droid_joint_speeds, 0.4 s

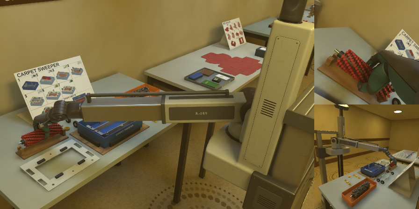R joints -34 82 309 -34 -45 49, 839 463 65, 18 1 -98, 98 3 18, 51, tips 16 15 122, 21 81 123, 3 81 123, -13 80 120, -27 77 107. Torso joints 710. Base. Camera -285 1101 912, 52 -71 -48, -78 -62 8

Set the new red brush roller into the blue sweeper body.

[0.00, 0.04, -0.003, 0.02, -0.03, -0.03, 0.61, 0.000, 0.000, 0.000, 0.000, 0.000, 0.000, 0.000, 0.000, 0.000, 0.000, 0.000, 0.000, 0.000, 0.000, 0.000, 0.000, 0.000, 0.000, 0.000]
